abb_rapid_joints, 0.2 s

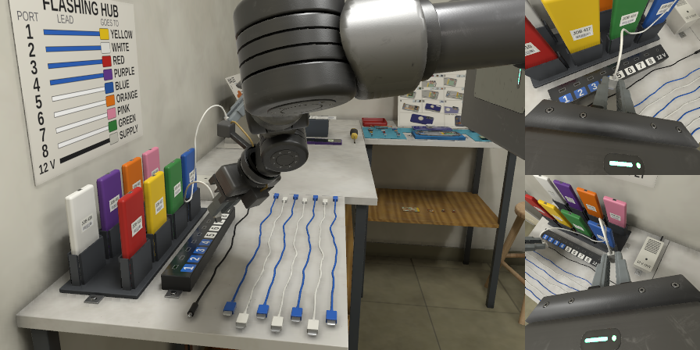R joints 100 61 -104 112 -40 -11 -78, 612 -296 221, 60 39 -70, 57 -82 4, 11. L joints 86 19 -108 106 -35 -40 -60, 585 -5 104, 58 -43 -69, -63 -78 -4, 15. Torso joints 692. Base. Camera 416 777 394, 11 -95 -28, -99 -11 0
T_ROB_R: MoveAbsJ [100.0,60.5,-103.8,111.8,-39.6,-10.8,-78.4], vmax, fine, tool0;
T_ROB_R: g_MoveTo 11.3;
T_ROB_L: MoveAbsJ [86.0,18.6,-107.5,105.7,-35.3,-40.5,-60.2], vmax, fine, tool0;
T_ROB_L: g_MoveTo 14.8;
Set_torso [691.8];
Set_base [0.0,0.0,0.0];

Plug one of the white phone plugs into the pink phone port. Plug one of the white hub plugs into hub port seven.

T_ROB_R: MoveAbsJ [98.6,59.9,-102.5,115.1,-35.7,-21.3,-71.5], vmax, fine, tool0;
T_ROB_R: g_MoveTo 0.3;
T_ROB_L: MoveAbsJ [82.4,12.1,-106.7,103.8,-36.3,-54.9,-52.5], vmax, fine, tool0;
T_ROB_L: g_MoveTo 0.1;
